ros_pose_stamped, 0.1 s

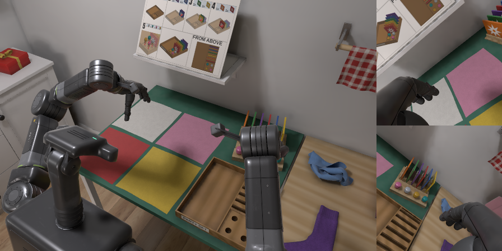R 423 -364 350, 1 0 -100, 100 0 1, 96, tips 15 -12 123, 21 106 124, 4 106 125, -13 107 122, -28 104 102. L 509 116 304, 1 0 -100, -100 0 -1, 96, tips 15 12 123, 21 -106 124, 4 -106 125, -13 -107 122, -28 -104 102. Base. Camera -94 -475 956, 63 40 -67, 51 -86 -3
right_pose: {position: {x: 0.4227, y: -0.3644, z: 0.3499}, orientation: {x: 0.706, y: 0.708, z: 0.004, w: 0.002}}
right_gripper: {position: 0.0960}
right_thumb: {thumb_x: 0.0149, thumb_y: -0.0120, thumb_z: 0.1231}
right_index: {index_x: 0.0211, index_y: 0.1056, index_z: 0.1242}
right_middle: {middle_x: 0.0039, middle_y: 0.1063, middle_z: 0.1253}
right_ring: {ring_x: -0.0126, ring_y: 0.1067, ring_z: 0.1216}
right_little: {little_x: -0.0282, little_y: 0.1043, little_z: 0.1022}
left_pose: {position: {x: 0.5094, y: 0.1162, z: 0.3039}, orientation: {x: -0.707, y: 0.707, z: -0.003, w: 0.005}}
left_gripper: {position: 0.0960}
left_thumb: {thumb_x: 0.0151, thumb_y: 0.0120, thumb_z: 0.1231}
left_index: {index_x: 0.0211, index_y: -0.1057, index_z: 0.1242}
left_middle: {middle_x: 0.0040, middle_y: -0.1062, middle_z: 0.1253}
left_ring: {ring_x: -0.0125, ring_y: -0.1069, ring_z: 0.1215}
left_little: {little_x: -0.0281, little_y: -0.1044, little_z: 0.1022}
base: {forward: 0.0000, left: 0.0000, turn_left: 0.000}

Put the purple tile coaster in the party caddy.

right_pose: {position: {x: 0.4254, y: -0.3644, z: 0.3606}, orientation: {x: 0.706, y: 0.708, z: -0.001, w: -0.002}}
left_pose: {position: {x: 0.5121, y: 0.1162, z: 0.3140}, orientation: {x: -0.707, y: 0.707, z: 0.001, w: 0.000}}
base: {forward: 0.0000, left: -0.0001, turn_left: 0.000}
